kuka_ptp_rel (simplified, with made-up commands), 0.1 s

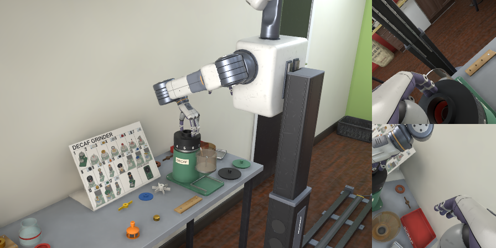R joints 5 53 2 126 62 -79 0, 450 -300 396, 0 0 -100, 87 50 0, 96, tips 15 -12 123, 21 106 124, 4 106 125, -13 107 122, -28 104 102. L joints 65 0 -88 59 96 -102 -127, 449 -28 255, 0 0 -100, 99 -13 0, 68, tips 15 -5 124, 24 -88 125, 7 -88 126, -10 -41 66, -22 -39 59. Torso joints 920. Base. Camera -642 1353 961, 58 -73 -36, -77 -63 3

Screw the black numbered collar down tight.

L: PTP_REL {A1 -1.47, A2 3.90, A3 1.75, A4 4.03, A5 1.00, A6 6.31, A7 10.00}
L: GRIP(68.1)
